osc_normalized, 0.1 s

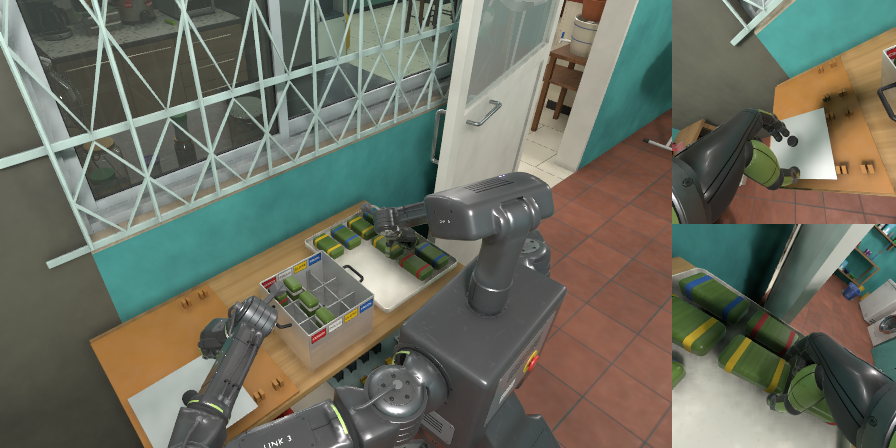R 503 -412 36, 11 -2 -99, -10 -100 0, 38, tips 15 10 124, 15 83 125, 6 43 74, -10 40 66, -21 39 60. L 432 282 218, 1 0 -100, -96 -28 -2, 50, tips 15 -14 124, 24 -79 125, 7 -79 125, -10 -40 66, -22 -39 60. Base. Camera -184 574 1089, 55 -56 -62, -72 -70 -1

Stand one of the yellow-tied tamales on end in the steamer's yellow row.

[0.000, -0.002, -0.018, 0.000, 0.000, 0.000, 0.21, 0.000, 0.000, 0.000, 0.000, 0.000, 0.000, 0.000, 0.000, 0.000, 0.000, 0.000, 0.000, 0.000, 0.000, 0.000, 0.000, 0.000, 0.000, 0.000, 0.000, 0.000, -0.03, 0.000, 0.000, 0.000, 0.000, 0.000, 0.000, 0.000, 0.000, 0.000, 0.000, 0.000, 0.000, 0.000, 0.000, 0.000, 0.000, 0.000, 0.000]
